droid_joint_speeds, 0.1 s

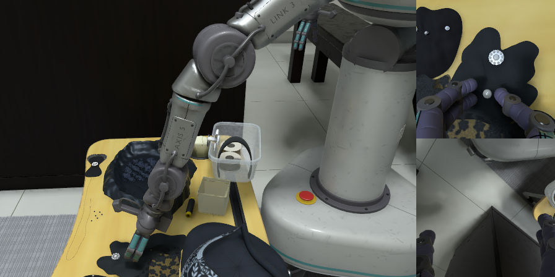R joints 133 -3 5 132 -82 -2 -3, 240 -160 541, 0 0 -100, 0 100 0, 83, tips 0 -50 96, 8 49 97, -8 49 97. L joints 48 45 25 44 -16 8 95, 217 492 298, 23 37 -90, 61 -77 -16, 14, tips 0 13 97, 8 -13 96, -8 -12 97. Torso joints 6. Camera -200 780 838, 55 -66 -52, -76 -65 1

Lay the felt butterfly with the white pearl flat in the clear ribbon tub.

[0.00, 0.01, 0.00, 0.00, 0.00, -0.01, 0.00, 0.00, 0.000, 0.000, 0.000, 0.000, 0.000, 0.000, 0.000, 0.000, 0.000, -0.47, -0.16, 0.54, -0.67, -0.23, -0.30, 0.03, 0.83, 0.000, 0.000, 0.000, 0.000, 0.000, 0.000, 0.000, 0.000, 0.000, 0.000]
